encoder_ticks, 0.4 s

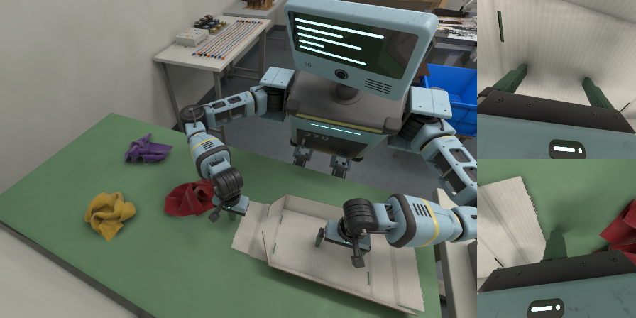R joints 121 48 -91 103 89 -89 51, 519 -248 23, 0 0 -100, 7 -100 0, 0. L joints 117 30 -88 104 86 -91 78, 491 106 15, 0 0 -100, 8 -100 0, 109. Torso joints 333. Base. Camera 855 -38 751, -61 -31 -73, -40 91 -5
3424,2599,1012,3224,3060,1040,2628,0,3382,2391,1048,3234,3024,1016,2941,109,333,0,0,2048

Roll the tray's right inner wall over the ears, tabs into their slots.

3409,2595,1008,3217,3046,1053,2626,0,3374,2389,1039,3228,3016,1022,2938,109,333,0,0,2048
